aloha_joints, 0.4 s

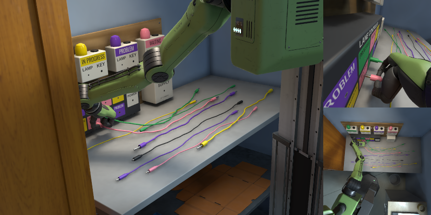R joints 19 41 42 -85 146, 330 -658 855, 14 -35 -93, -94 -33 -1, 2, tips 17 34 106, 19 58 108, 7 45 63, -10 43 56. Torso joints 831. Base. Camera 599 721 1455, -33 -87 -36, -93 37 -6
[0.331, 0.712, 0.740, -1.481, 2.554, 0.02, 0.017, 0.034, 0.106, 0.019, 0.058, 0.108, 0.007, 0.045, 0.063, -0.010, 0.043, 0.056, 0.831, 0.000, 0.000, 0.000]

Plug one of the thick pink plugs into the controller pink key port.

[0.373, 0.718, 0.671, -1.435, 2.533, 0.00, 0.022, 0.054, 0.094, 0.023, 0.039, 0.095, 0.007, 0.045, 0.062, -0.010, 0.043, 0.055, 0.831, 0.000, 0.000, 0.000]
